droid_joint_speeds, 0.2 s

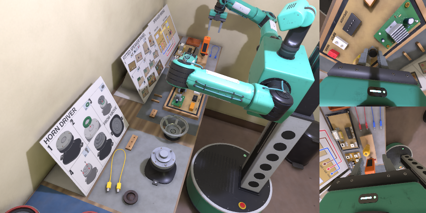R joints 122 92 -100 116 -81 110 -66, 404 -521 256, -1 0 -100, -100 -2 1, 58. L joints 98 9 -111 103 94 -69 -147, 479 -54 51, 0 0 -100, 85 52 0, 30. Torso joints 559. Base. Camera 371 1124 950, 14 -73 -67, -95 -29 12

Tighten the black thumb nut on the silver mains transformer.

[0.00, 0.00, 0.00, 0.00, 0.00, 0.00, 0.00, 0.47, 0.16, 0.04, 0.12, 0.05, 0.19, -0.12, 0.83, 0.73, 0.003, 0.000, 0.000, 0.00]
